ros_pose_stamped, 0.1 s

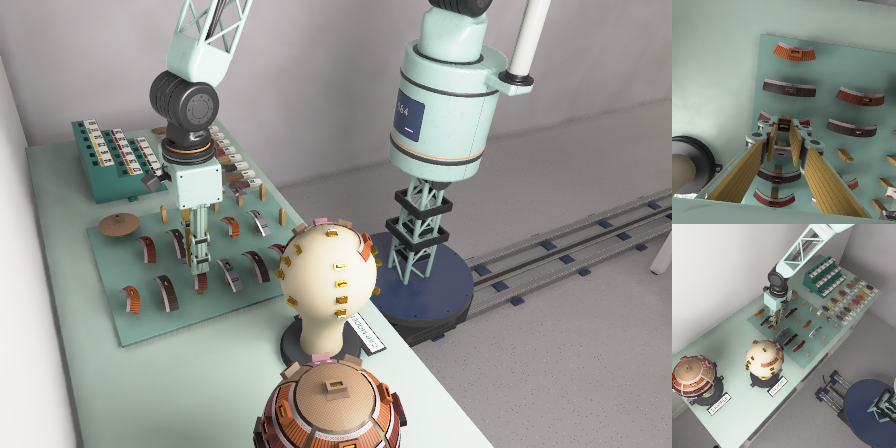R 840 259 94, 2 1 -100, 0 -100 -1, 22. Camera 1040 1067 788, -44 -68 -59, -87 49 8
pose: {position: {x: 0.8399, y: 0.2593, z: 0.0944}, orientation: {x: -1.000, y: 0.000, z: -0.010, w: 0.004}}
gripper: {position: 0.0215}

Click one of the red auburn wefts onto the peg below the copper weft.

pose: {position: {x: 0.8273, y: 0.2786, z: 0.1386}, orientation: {x: -0.998, y: 0.017, z: -0.040, w: 0.034}}
gripper: {position: 0.0000}
